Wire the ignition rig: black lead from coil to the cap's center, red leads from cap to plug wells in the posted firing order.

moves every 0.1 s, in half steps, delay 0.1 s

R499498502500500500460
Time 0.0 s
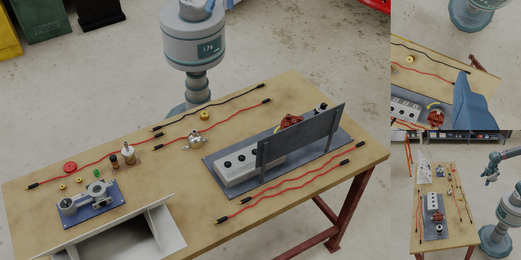C547 R522704601500600501584499554090e486613685

R504514499500500500460
R513536496500500500460
R523564491506506498460
R528580490513518494475
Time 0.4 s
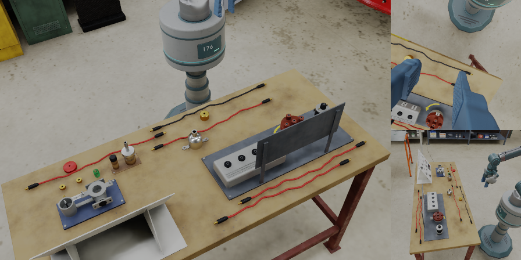C547 R524709600500600501584499554050e487613683

R529586492521530492500
R527576494526538488500
R526568495530540487500
R524564495530542487500
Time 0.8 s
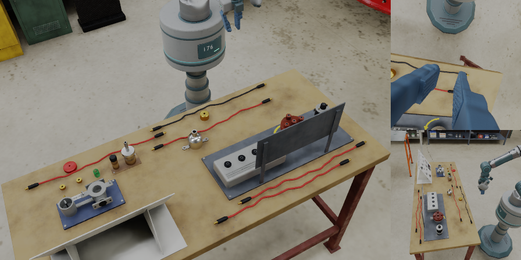C547 R530726598508598517594487532025e493616667

R526564495530542487500
R528564496530542487500
R527564494530542487500
R527564494530542487500
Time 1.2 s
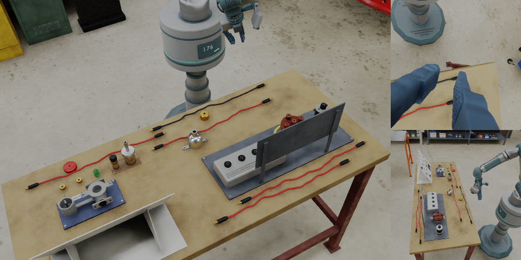C547 R535740596524591534597475498025e497622649

R526564495530542487500
R527564494532544487500
R527562492532544487500
R527562492530542487500
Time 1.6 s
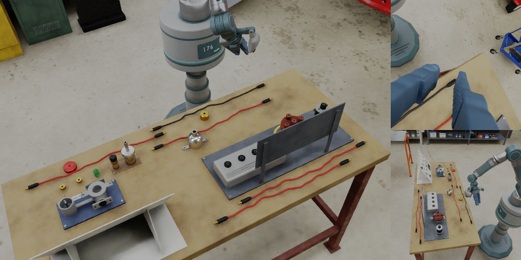C547 R541754594544579543588471462025e498631633

R529562492530542487500
R529564492530542489500
R529564492530542489500
R528562490530542487500
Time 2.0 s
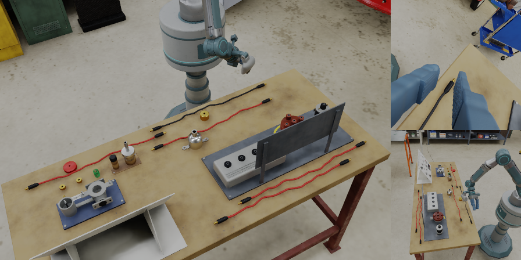C547 R547768592563565543570477432025e497644617

R531570491526540488500
R537580490523532491500
R536576494513520494500
R529558500505510496500
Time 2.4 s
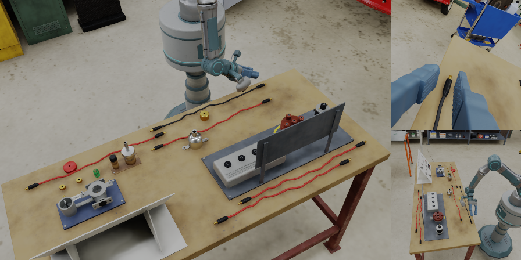C547 R554784589577552536548488413025e497659605

R518532505
hold
hold
hold
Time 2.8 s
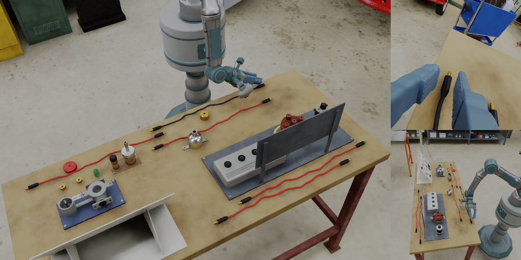C547 R557790590579551534546488412025e500667600

hold
R501498504
R501496504
hold
R501496504
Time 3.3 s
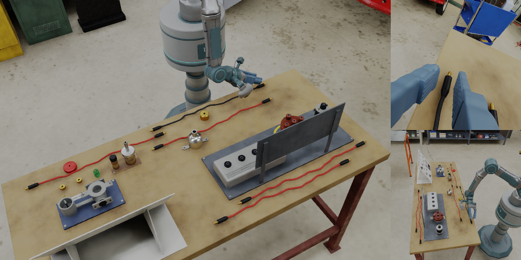C547 R557790590579551534546488412025e500667600

hold
hold
R507514502499500502500
R514532504499502502500
R518536505499502502500
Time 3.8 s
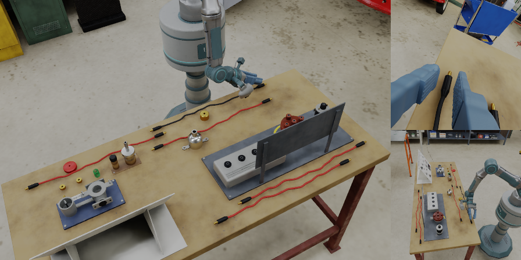C547 R558792590578552534546488412025e500667600

R518528505
R512520505
R507514504
hold
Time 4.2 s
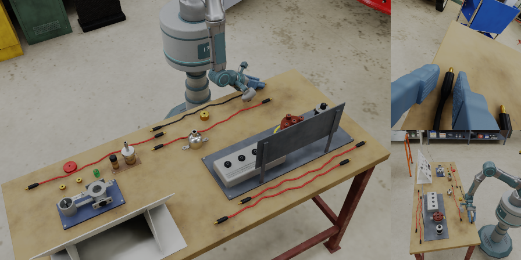C547 R561798590578553533545488412025e504672598

hold
R502502501500500500475
hold
hold
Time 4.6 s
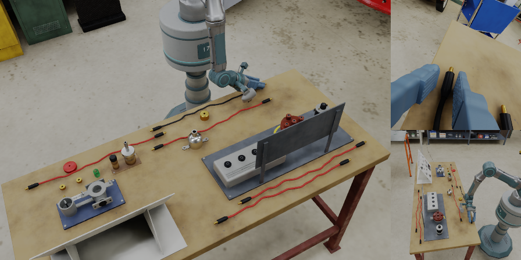C547 R561798591578553534546489412025e504673598

hold
hold
hold
R503474503
R504446505498500501500
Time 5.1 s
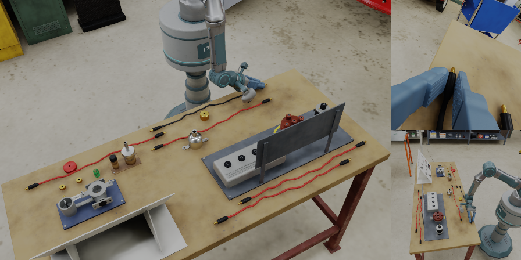C547 R561798590578553533546488412013e504673598

R514418513494498502500
R529410523490494503500
R549416534483488507500
R564432542476482509500
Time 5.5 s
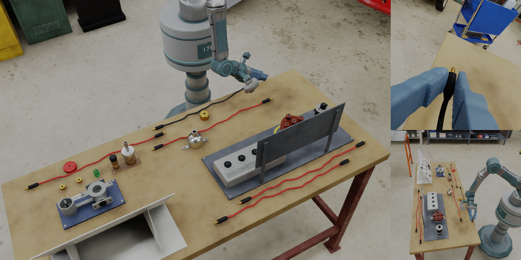C547 R564784592577555532547486413013e505660606

R577452551470476511500
R584470553464474512500
R588484554460474514500
R588490554461474515500
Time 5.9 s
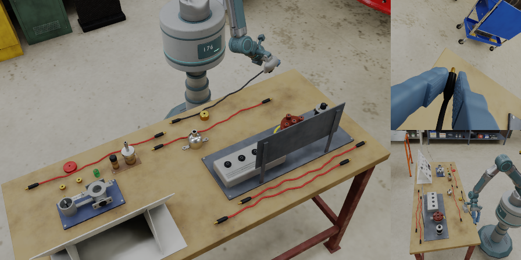C547 R579774601567568531562473426013e516645622

R588494554461474515500
R589496547461474515500
R591492526460472514500
R589484497460472514500
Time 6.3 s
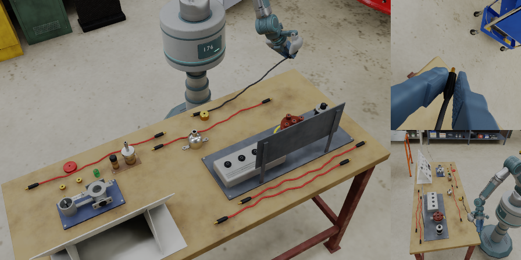C547 R598773612553582521578463449013e529639637

R570476453460474514500
R543472419461476515500
R519470399461474515500
R505470393460474514500
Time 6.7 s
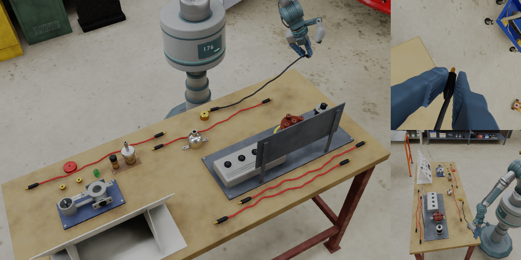C547 R613770604540591506590462477013e537641643

R494470391458474514500
R485472390459474516500
R483472390459474516500
R483472388459474516500
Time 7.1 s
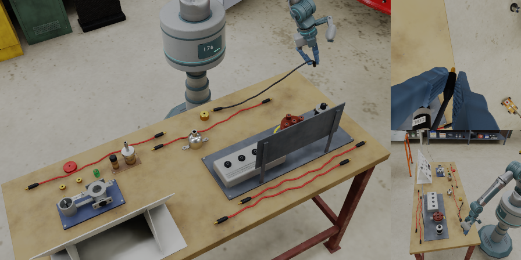C547 R614764581531594487595469505013e538643640

R484474388459474516500
R485476390459474516500
R485476390463476515500
R487480391466478512500
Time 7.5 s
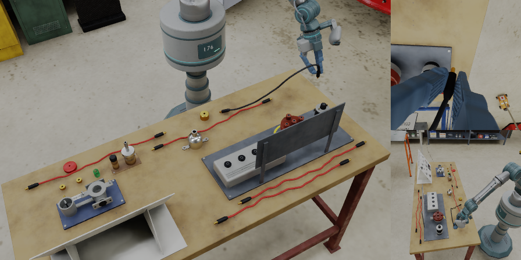C547 R612759558525591466594485530013e538647636

R494490391476484509500
R500502398485492506500
R506512421492496502500
R508518450
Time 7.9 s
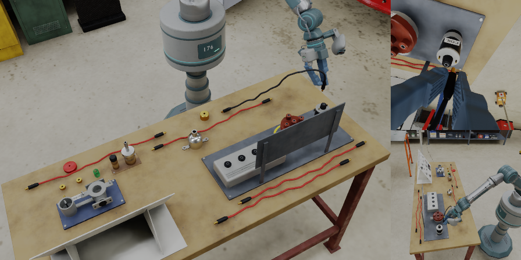C547 R611757536524585454590498543013e540655628

R504512478498500501500
hold
R497498503
hold
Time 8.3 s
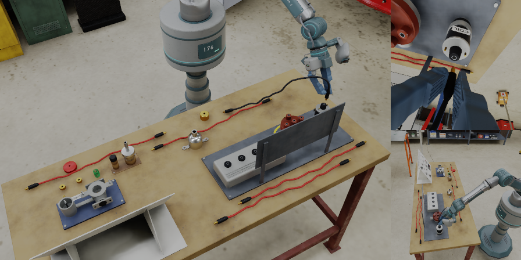C547 R613760529524585453590499544013e541661624

hold
hold
R496498501
hold
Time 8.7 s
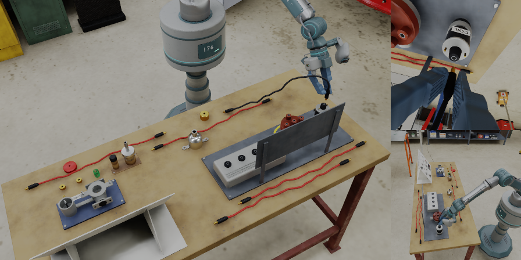C547 R613760529524585453590499544013e541661624

R494496502
R496496501
hold
hold
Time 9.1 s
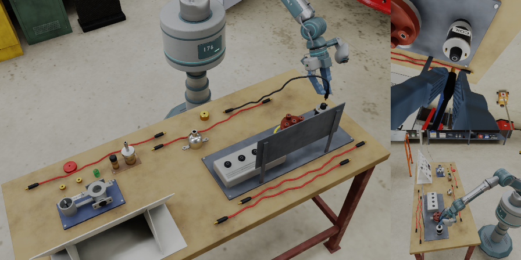C547 R613760529524585453590499544013e541661624

R494512502498500501500
R492526502
R495528504498500499500
R498516501
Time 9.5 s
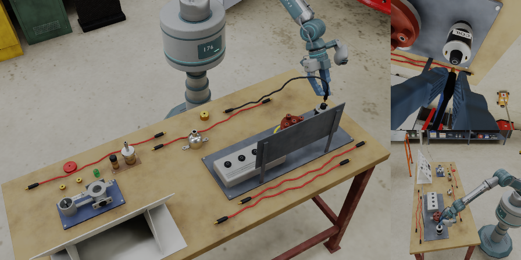C547 R612763529524585452590499544013e541662624

R499512502
R497512503
hold
R498504501
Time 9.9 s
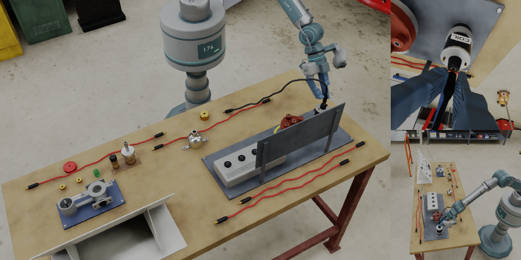C547 R612767529524584451590499544013e542663623

hold
hold
hold
R498512501
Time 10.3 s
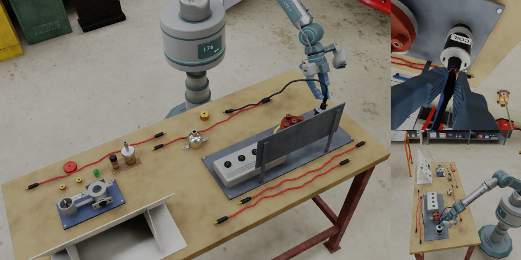C547 R612767529524584451590499544013e542663623

R498524501
R498532501
R498532501
R498534501
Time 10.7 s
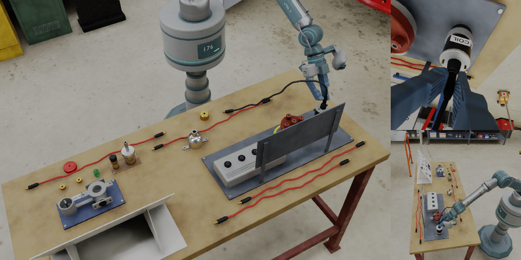C547 R612768529525583451590499544013e543664622

R498524501
R498514501
R497504503
R497502503
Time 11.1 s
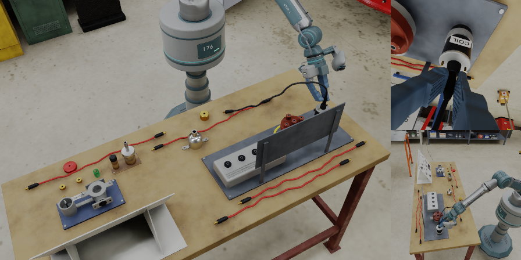C547 R612770529525583450590499544013e543665622

hold
hold
R496498501
R496494501
hold
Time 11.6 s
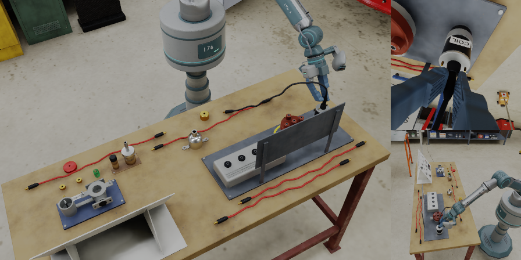C547 R612770529525584451590499544013e543665622

hold
R499494502500500500512
R501496502
hold
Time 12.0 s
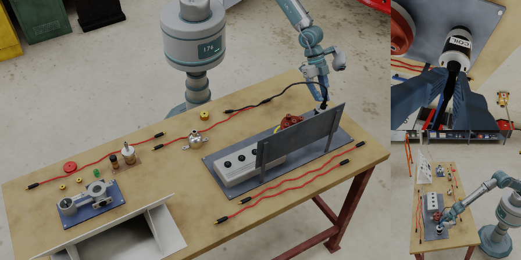C547 R612769529524584452590499544013e542664622

hold
R499498502
hold
hold
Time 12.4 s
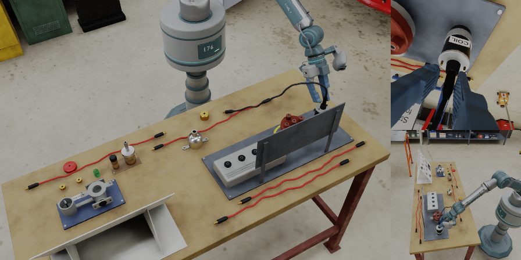C547 R613769529524584452590499544025e543665622

hold
R488482518
R475466534501500502500
R449460546502498508500
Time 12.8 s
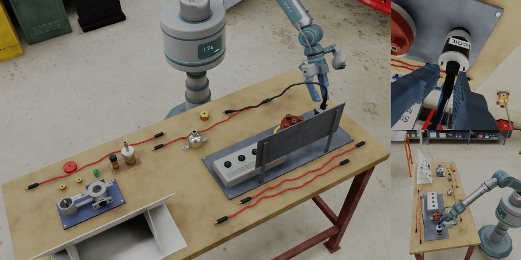C547 R611768531524584452590499544025e542663623

R426472546507494517500
R407490537510488526500
R398504527512484534500
R393514520514482540500
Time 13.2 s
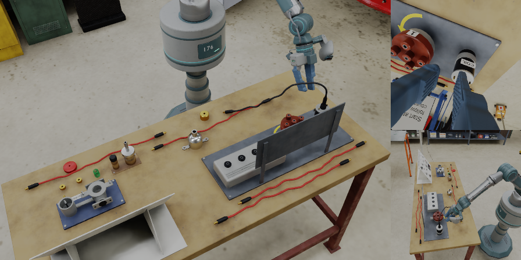C547 R596763540516589457586509549025e536651628

R395518518515480539500
R392520516519480538500
R392522516523480537500
R394522516525480535500
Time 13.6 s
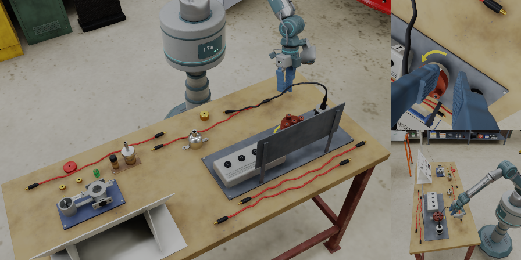C547 R574767543496595469574524563025e531649627

R394524514526480532500
R394524514527480530500
R394524514531480529500
R396522515532482526500
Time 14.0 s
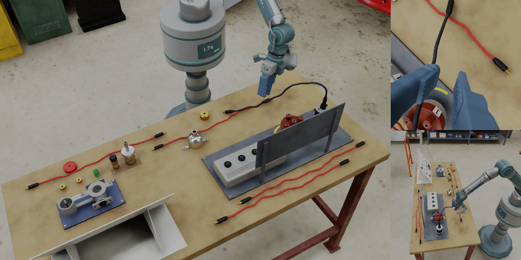C547 R553772546479597485557524578025e527651622

R396524515534484524500
R398524515535484519500
R400528514535486515500
R404532515531494512500
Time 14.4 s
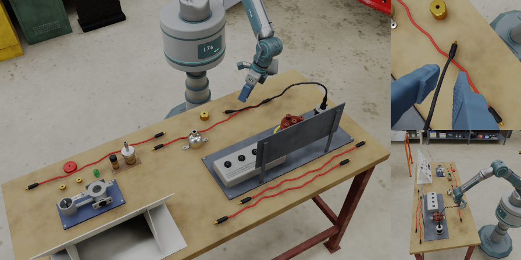C547 R532778549466594505544511589025e522656615

R412538513524500510500
R443540510
R474538505503502503500
R497522503
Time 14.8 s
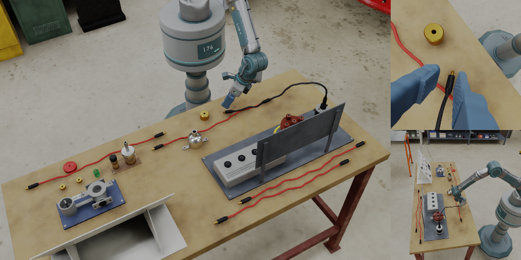C547 R517786551462591518543500590025e516663607

R501506502
hold
hold
hold
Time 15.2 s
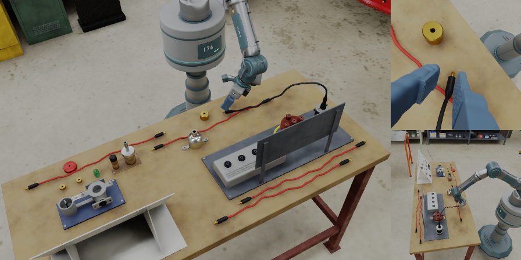C547 R516788551461590518543500590025e516665606

hold
R503498503
hold
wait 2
R506508507504498507500
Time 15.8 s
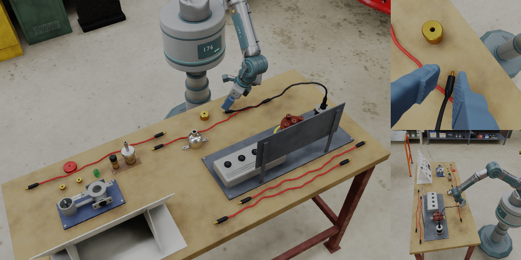C547 R517788551461590518543501590025e516665606

R511520509508496512500
R511534509505498511500
R506538505
R499532504
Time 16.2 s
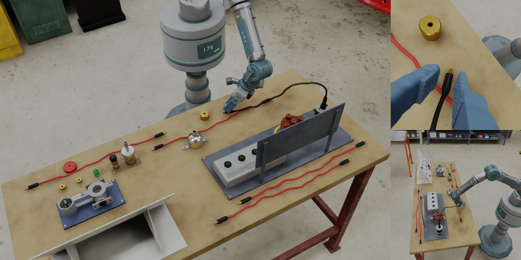C547 R518792552455587521542500591025e520671604

R499520502
R501508502
R501502502
hold
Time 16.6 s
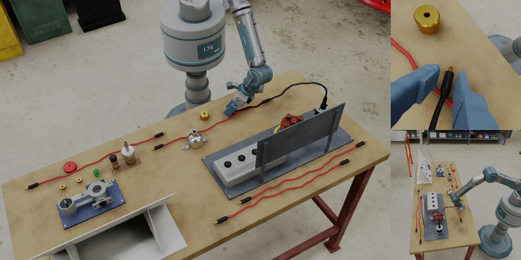C547 R518798553455587521542500591025e521674603

hold
R499496502500500500475
hold
hold
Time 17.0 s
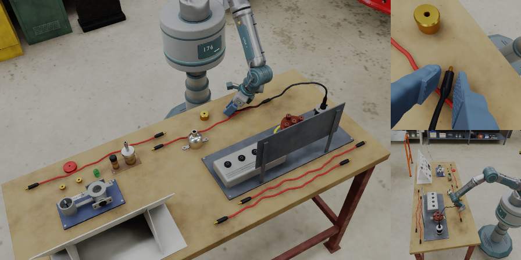C547 R518798553455587521542500591016e521674603

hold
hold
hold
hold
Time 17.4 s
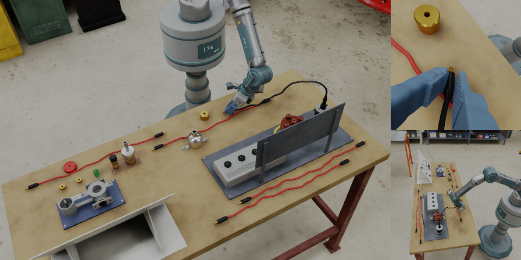C547 R518798553455587521542500591013e521674603

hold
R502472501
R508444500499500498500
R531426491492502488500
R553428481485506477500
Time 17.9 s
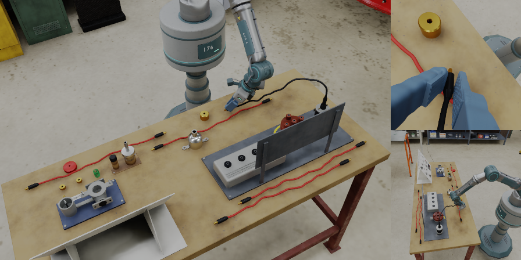C547 R520791552457588520542500591015e520671604

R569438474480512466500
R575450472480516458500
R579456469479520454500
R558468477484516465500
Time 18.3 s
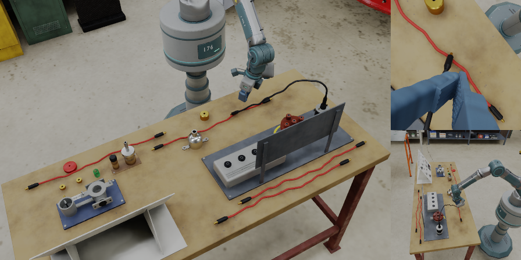C547 R534779546481598510550501586000e517659610

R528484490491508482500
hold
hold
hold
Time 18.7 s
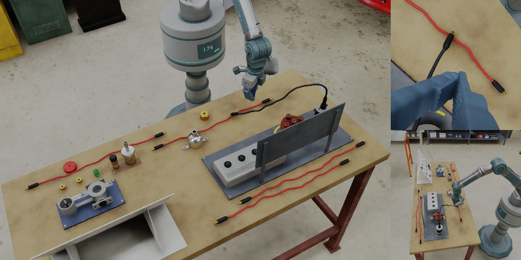C547 R540776543493600504555500583000e515655613

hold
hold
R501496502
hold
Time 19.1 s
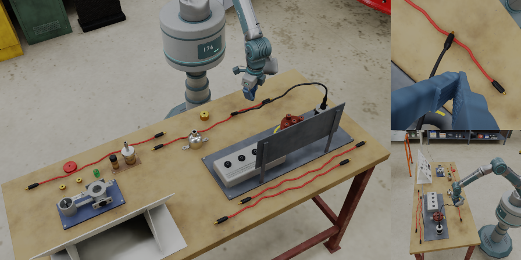C547 R540776543493600504555500583000e515655613

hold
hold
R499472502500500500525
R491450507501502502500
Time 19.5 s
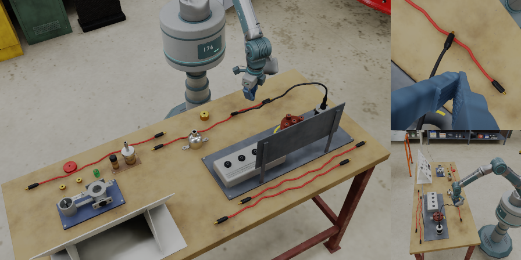C547 R540776543493600504555500583000e515655613

R457460517508508514500
R423494528518512526500
R410532528519512524500
R420552525513510515500
